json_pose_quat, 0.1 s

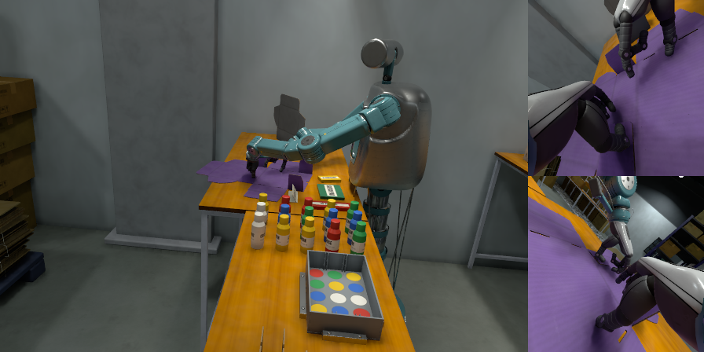R 510 -13 32, 28 18 -94, 78 52 33, 51, tips 15 2 124, 15 92 125, 6 44 74. L 594 81 10, 6 -10 -99, -47 87 -12, 16, tips 16 -25 106, 17 -68 107, 6 -43 74. Base. Camera 132 1799 658, 21 -91 -34, -97 -25 6
{"right": {"position": [0.510, -0.013, 0.032], "rotation": [0.081, 0.465, 0.869, 0.148], "gripper": 0.051, "thumb": [0.015, 0.002, 0.124], "index": [0.015, 0.092, 0.125], "middle": [0.006, 0.044, 0.074]}, "left": {"position": [0.594, 0.081, 0.010], "rotation": [0.016, -0.245, 0.968, -0.057], "gripper": 0.016, "thumb": [0.016, -0.025, 0.106], "index": [0.017, -0.068, 0.107], "middle": [0.006, -0.043, 0.074]}, "base": [0.000, 0.000, 0.000]}

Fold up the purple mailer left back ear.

{"right": {"position": [0.510, -0.013, 0.023], "rotation": [0.082, 0.467, 0.867, 0.153], "gripper": 0.053, "thumb": [0.019, -0.001, 0.124], "index": [0.015, 0.091, 0.125]}, "left": {"position": [0.595, 0.082, 0.043], "rotation": [0.016, -0.245, 0.968, -0.058], "thumb": [0.016, -0.024, 0.107], "middle": [0.006, -0.044, 0.075]}}
